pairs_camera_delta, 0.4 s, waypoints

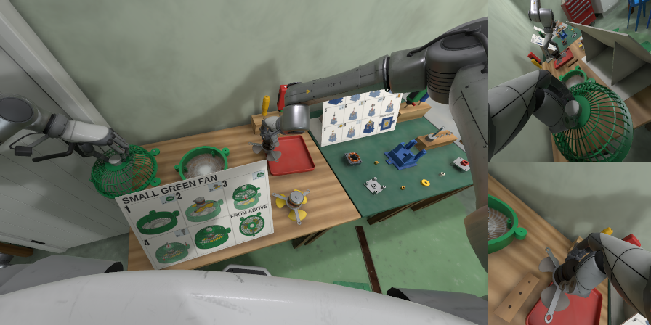R 98 -88 786, 0 56 83, -36 -77 52, 43, tips 14 21 134, 25 78 135, 6 83 135, -11 75 131. L -418 -14 619, 0 56 83, -96 22 -15, 29, tips 15 -28 134, 25 -73 136, 7 -72 136, -11 -66 131. Base. Head 5 56. Camera 729, 0 -56 -83

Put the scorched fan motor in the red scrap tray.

R: position x=+93 y=-12 z=+23 rotation rx=-0.1 ry=+3.0 rz=+3.9 grip=-15 thumb thumb_x=+3 thumb_y=+41 thumb_z=-15 index index_x=-3 index_y=-25 index_z=-8 middle middle_x=+0 middle_y=-15 middle_z=-4 ring ring_x=+0 ring_y=-6 ring_z=-1 | L: position x=+0 y=+0 z=-1 grip=-15 thumb thumb_x=-2 thumb_y=-37 thumb_z=-15 index index_x=-3 index_y=+26 index_z=-9 middle middle_x=+0 middle_y=+13 middle_z=-5 | head pan=+0.1 tilt=-0.1
